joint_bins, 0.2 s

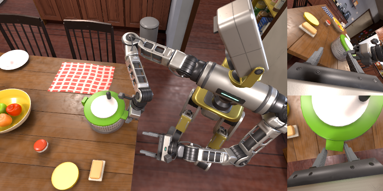R joints -32 96 22 136 -113 87 113, 322 -380 124, 18 -30 -94, -88 -48 -1, 53. L joints 29 -6 -48 94 -130 46 8, 409 -232 154, 22 -94 -26, -76 -33 57, 75. Torso joints 355. Camera 680 -115 953, -51 -26 -82, -52 85 5

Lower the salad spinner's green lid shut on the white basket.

128 127 128 128 128 128 128 93 128 128 128 128 128 128 128 174 128
